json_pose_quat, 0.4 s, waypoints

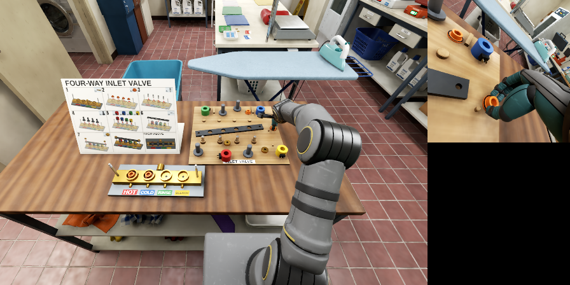R 632 -117 886, 3 -1 -100, 91 -41 3, 17, tips 13 24 104, 20 53 106, 5 53 105. Base. Camera 18 159 1480, 65 1 -76, 1 -100 0
{"arm": {"position": [0.632, -0.117, 0.886], "rotation": [0.013, 0.839, 0.544, 0.012], "gripper": 0.017, "thumb": [0.013, 0.024, 0.104], "index": [0.020, 0.053, 0.106], "middle": [0.005, 0.053, 0.105]}, "base": [0.000, 0.000, 0.000]}

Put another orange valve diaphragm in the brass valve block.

{"arm": {"position": [0.632, -0.118, 0.886], "gripper": 0.000, "thumb": [0.015, 0.039, 0.099], "index": [0.019, 0.046, 0.102], "middle": [0.005, 0.046, 0.102]}}
